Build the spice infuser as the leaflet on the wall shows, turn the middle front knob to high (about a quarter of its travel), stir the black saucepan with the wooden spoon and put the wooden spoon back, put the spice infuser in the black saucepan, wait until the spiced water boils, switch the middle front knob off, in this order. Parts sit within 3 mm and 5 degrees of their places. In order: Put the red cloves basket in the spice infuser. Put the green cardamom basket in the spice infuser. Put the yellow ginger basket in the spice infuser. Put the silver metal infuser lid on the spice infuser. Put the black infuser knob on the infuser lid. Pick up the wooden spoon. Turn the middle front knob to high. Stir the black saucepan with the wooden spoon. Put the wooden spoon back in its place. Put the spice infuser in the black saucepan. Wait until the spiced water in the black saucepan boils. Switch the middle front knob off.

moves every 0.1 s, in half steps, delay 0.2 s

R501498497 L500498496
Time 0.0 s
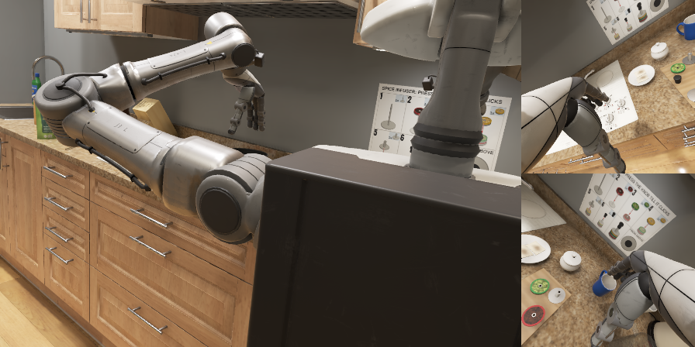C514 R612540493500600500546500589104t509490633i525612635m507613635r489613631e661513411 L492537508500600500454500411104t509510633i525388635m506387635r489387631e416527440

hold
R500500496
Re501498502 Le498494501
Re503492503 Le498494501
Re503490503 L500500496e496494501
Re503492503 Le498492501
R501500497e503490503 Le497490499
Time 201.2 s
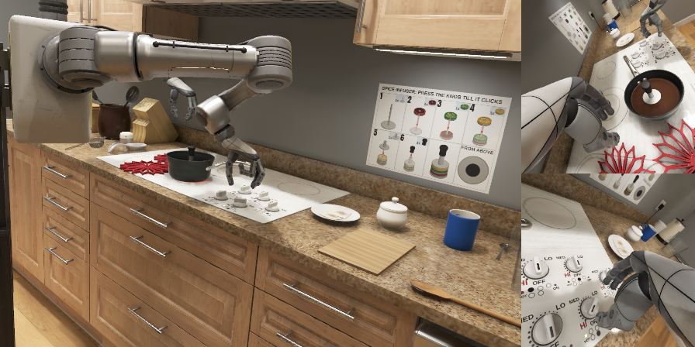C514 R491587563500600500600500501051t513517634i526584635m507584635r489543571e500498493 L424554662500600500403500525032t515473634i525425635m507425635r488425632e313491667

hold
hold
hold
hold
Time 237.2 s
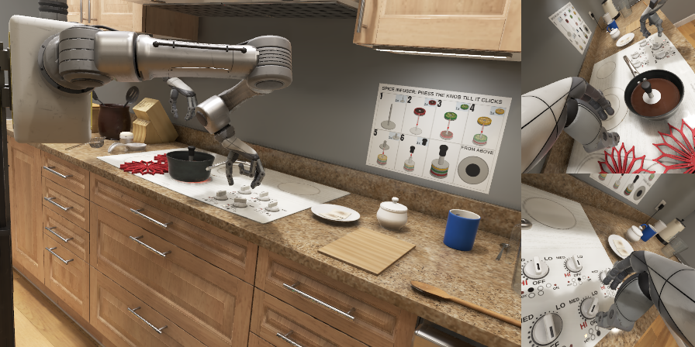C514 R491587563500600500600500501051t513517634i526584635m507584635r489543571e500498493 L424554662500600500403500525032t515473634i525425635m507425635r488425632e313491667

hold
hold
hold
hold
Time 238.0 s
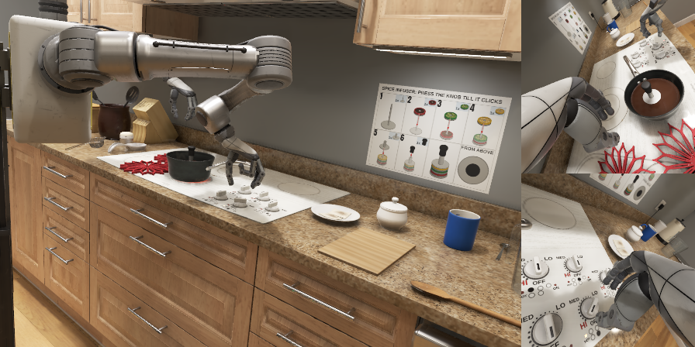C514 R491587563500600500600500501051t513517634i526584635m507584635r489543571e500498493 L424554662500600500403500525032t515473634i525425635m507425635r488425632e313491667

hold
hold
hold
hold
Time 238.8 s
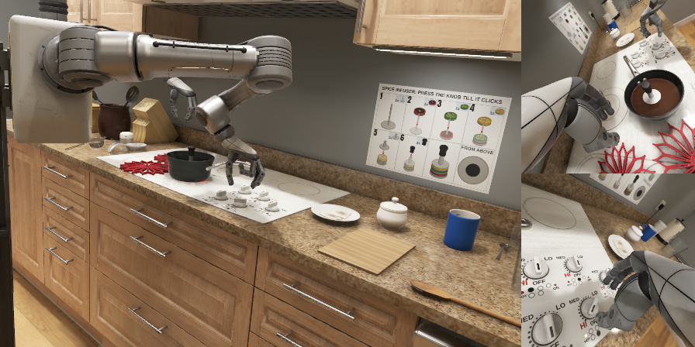C514 R491587563500600500600500501051t513517634i526584635m507584635r489543571e500498493 L424554662500600500403500525032t515473634i525425635m507425635r488425632e313491667

hold
hold
hold
hold
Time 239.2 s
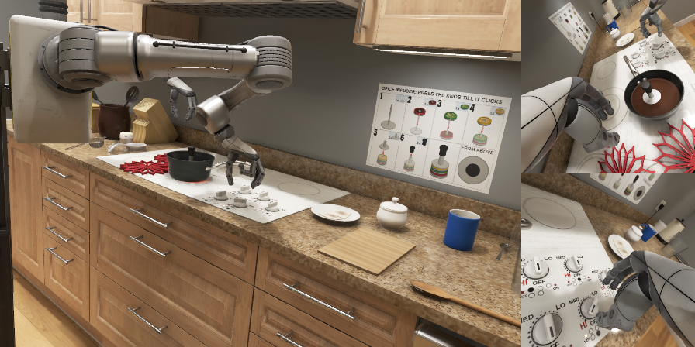C514 R491587563500600500600500501051t513517634i526584635m507584635r489543571e500498493 L424554662500600500403500525032t515473634i525425635m507425635r488425632e313491667

hold
hold
hold
hold
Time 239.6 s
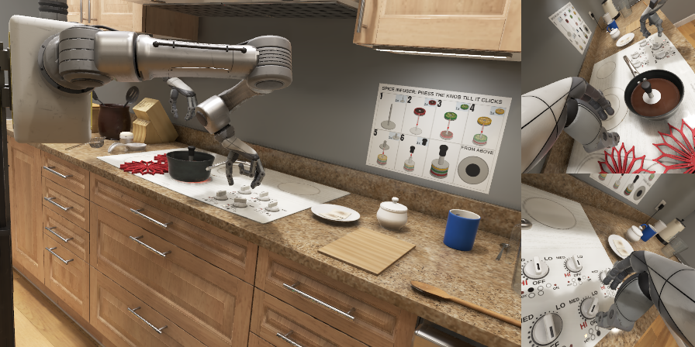C514 R491587563500600500600500501051t513517634i526584635m507584635r489543571e500498493 L424554662500600500403500525032t515473634i525425635m507425635r488425632e313491667

hold
hold
hold
hold
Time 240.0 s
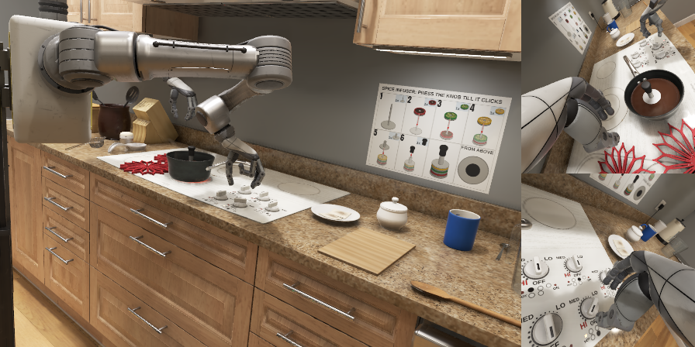C514 R491587563500600500600500501051t513517634i526584635m507584635r489543571e500498493 L424554662500600500403500525032t515473634i525425635m507425635r488425632e313491667

hold
hold
hold
hold
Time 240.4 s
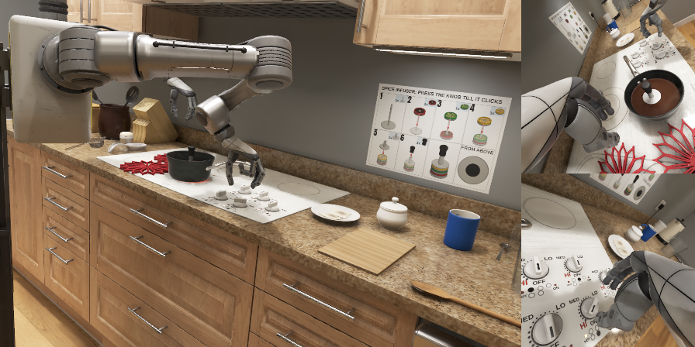C514 R491587563500600500600500501051t513517634i526584635m507584635r489543571e500498493 L424554662500600500403500525032t515473634i525425635m507425635r488425632e313491667

hold
hold
hold
hold
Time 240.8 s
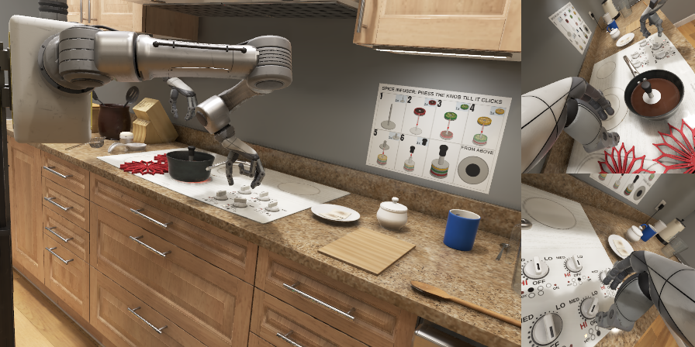C514 R491587563500600500600500501051t513517634i526584635m507584635r489543571e500498493 L424554662500600500403500525032t515473634i525425635m507425635r488425632e313491667

hold
hold
hold
hold
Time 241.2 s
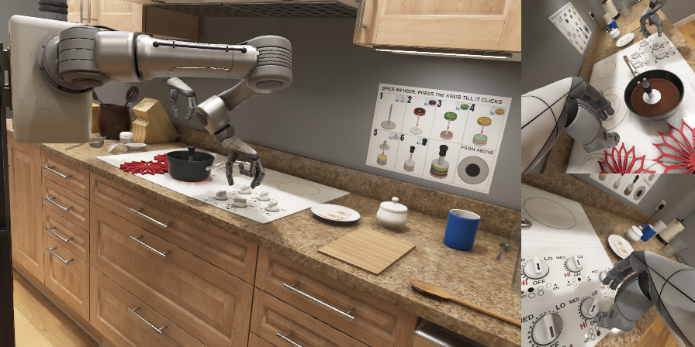C514 R491587563500600500600500501051t513517634i526584635m507584635r489543571e500498493 L424554662500600500403500525032t515473634i525425635m507425635r488425632e313491667

hold
hold
hold
hold
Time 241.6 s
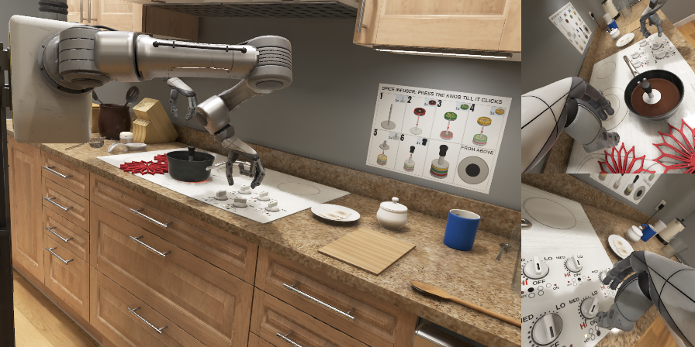C514 R491587563500600500600500501051t513517634i526584635m507584635r489543571e500498493 L424554662500600500403500525032t515473634i525425635m507425635r488425632e313491667

hold
hold
hold
hold
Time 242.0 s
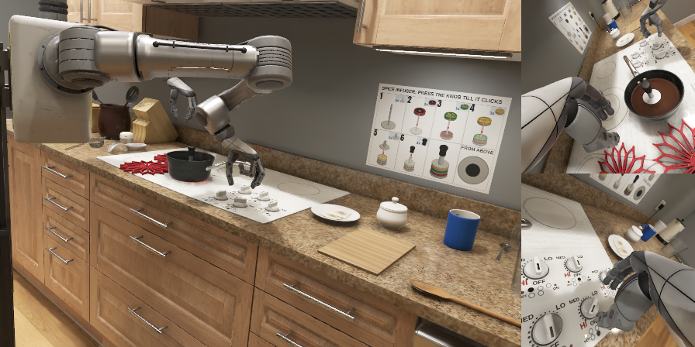C514 R491587563500600500600500501051t513517634i526584635m507584635r489543571e500498493 L424554662500600500403500525032t515473634i525425635m507425635r488425632e313491667

hold
hold
hold
hold
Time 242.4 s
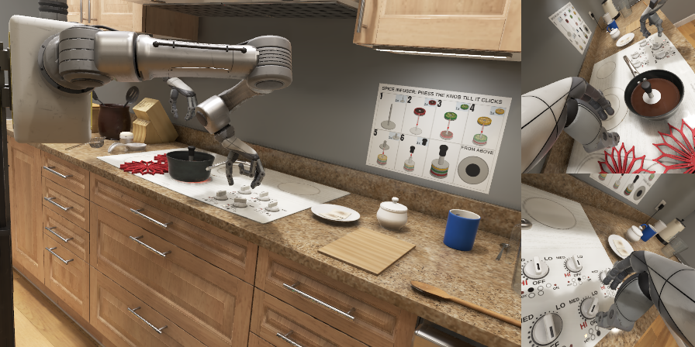C514 R491587563500600500600500501051t513517634i526584635m507584635r489543571e500498493 L424554662500600500403500525032t515473634i525425635m507425635r488425632e313491667

hold
hold
hold
hold
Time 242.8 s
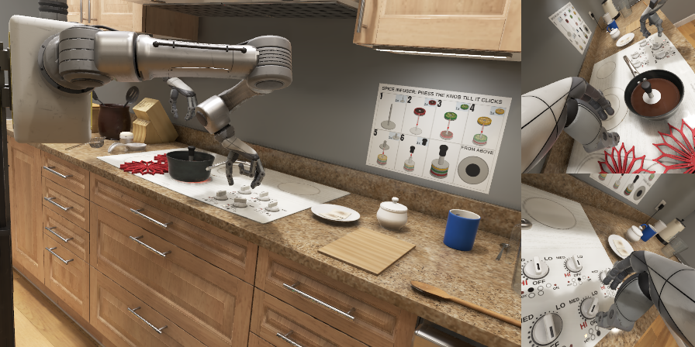C514 R491587563500600500600500501051t513517634i526584635m507584635r489543571e500498493 L424554662500600500403500525032t515473634i525425635m507425635r488425632e313491667

hold
hold
hold
hold
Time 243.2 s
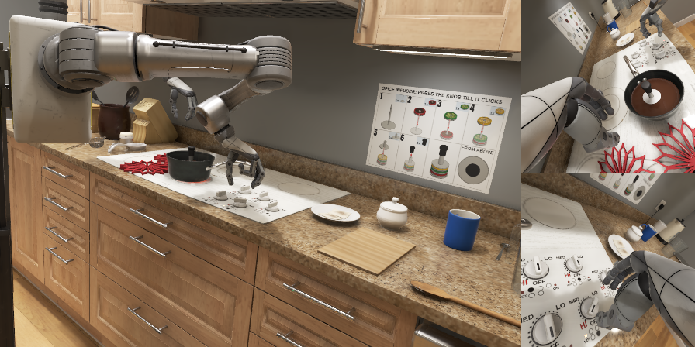C514 R491587563500600500600500501051t513517634i526584635m507584635r489543571e500498493 L424554662500600500403500525032t515473634i525425635m507425635r488425632e313491667

hold
hold
hold
hold
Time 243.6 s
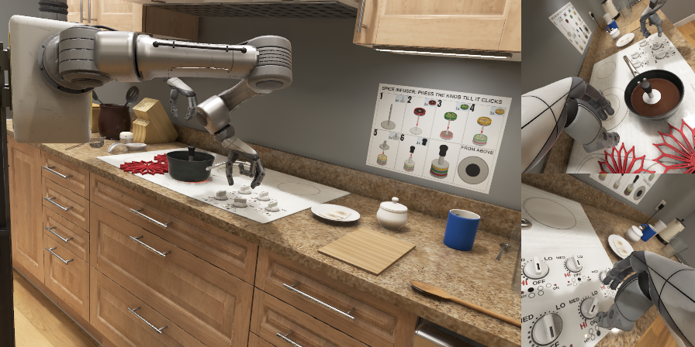C514 R491587563500600500600500501051t513517634i526584635m507584635r489543571e500498493 L424554662500600500403500525032t515473634i525425635m507425635r488425632e313491667

hold
hold
hold
hold
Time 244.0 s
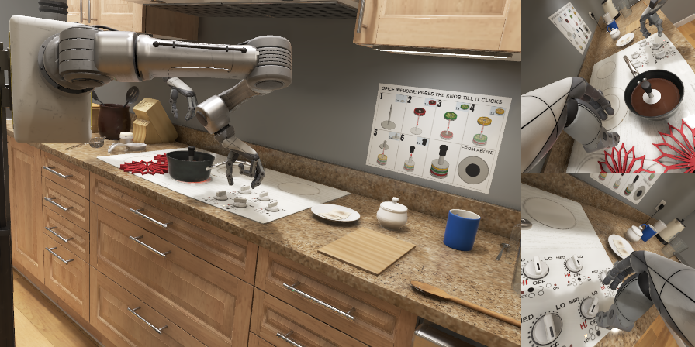C514 R491587563500600500600500501051t513517634i526584635m507584635r489543571e500498493 L424554662500600500403500525032t515473634i525425635m507425635r488425632e313491667

hold
hold
hold
hold
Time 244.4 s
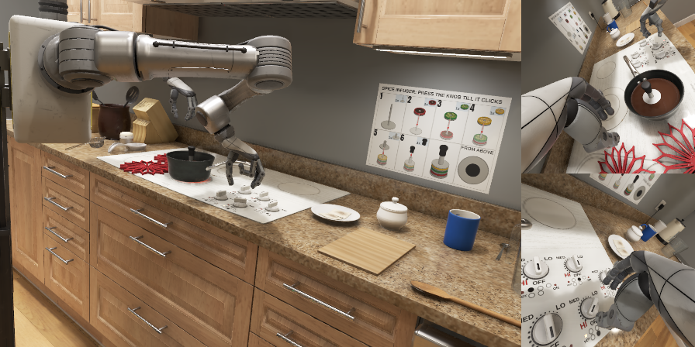C514 R491587563500600500600500501051t513517634i526584635m507584635r489543571e500498493 L424554662500600500403500525032t515473634i525425635m507425635r488425632e313491667

hold
hold
hold
hold
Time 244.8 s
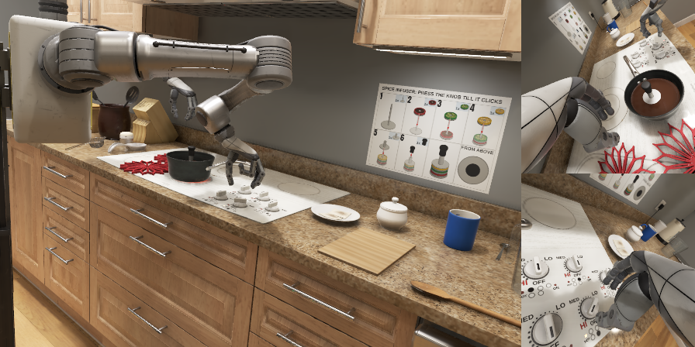C514 R491587563500600500600500501051t513517634i526584635m507584635r489543571e500498493 L424554662500600500403500525032t515473634i525425635m507425635r488425632e313491667

hold
hold
hold
hold
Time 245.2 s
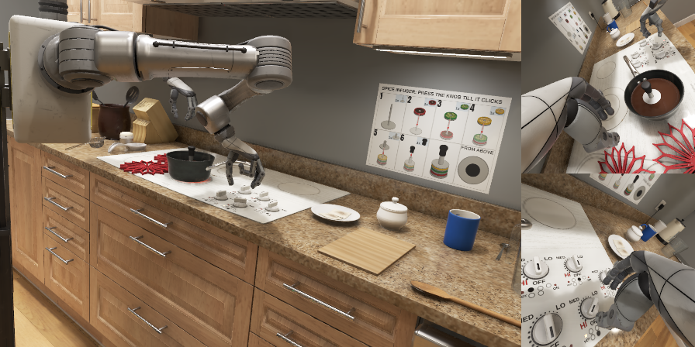C514 R491587563500600500600500501051t513517634i526584635m507584635r489543571e500498493 L424554662500600500403500525032t515473634i525425635m507425635r488425632e313491667

hold
hold
hold
hold
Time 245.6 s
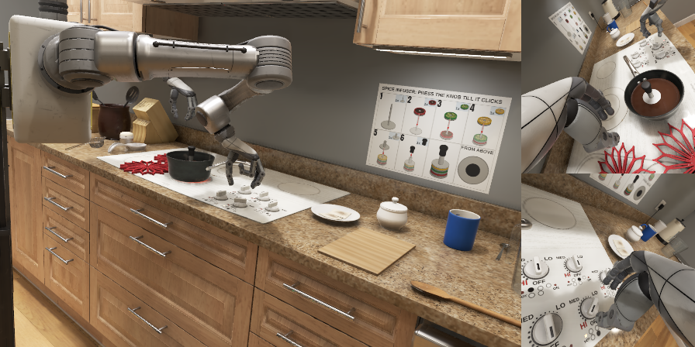C514 R491587563500600500600500501051t513517634i526584635m507584635r489543571e500498493 L424554662500600500403500525032t515473634i525425635m507425635r488425632e313491667

hold
hold
hold
hold
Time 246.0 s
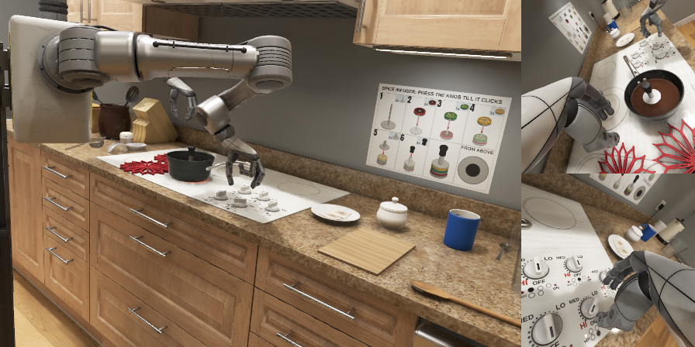C514 R491587563500600500600500501051t513517634i526584635m507584635r489543571e500498493 L424554662500600500403500525032t515473634i525425635m507425635r488425632e313491667

hold
hold
hold
hold
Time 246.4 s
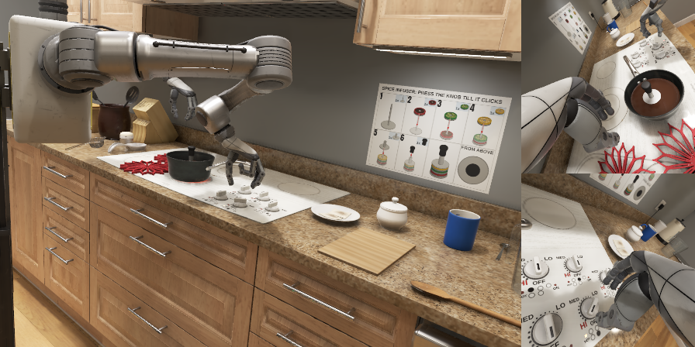C514 R491587563500600500600500501051t513517634i526584635m507584635r489543571e500498493 L424554662500600500403500525032t515473634i525425635m507425635r488425632e313491667

hold
hold
hold
hold
